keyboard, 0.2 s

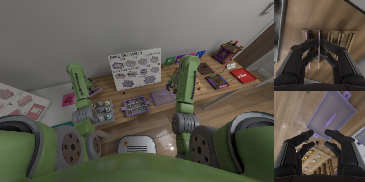R 270 579 371, 0 100 0, -80 0 60, 26, tips 18 -21 146, 18 21 147, -18 21 147, -18 -21 147. L -387 665 411, 0 100 0, -64 0 77, 0, tips 19 5 146, 18 -7 146, -18 -7 146, -18 6 145. Base. Camera 701, 0 85 52, 100 0 0

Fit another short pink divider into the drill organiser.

L> r8
